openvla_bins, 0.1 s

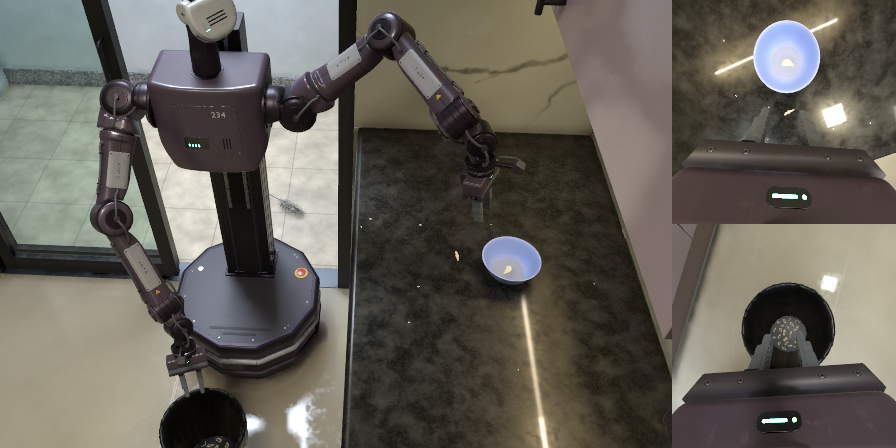R -410 481 1892, 14 93 33, -96 22 -19, 33. L 351 -32 1563, 18 75 64, -51 63 -58, 40. Camera 2140, 0 -68 -73

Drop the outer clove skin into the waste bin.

127 124 125 128 128 128 77 128 128 128 128 128 128 94
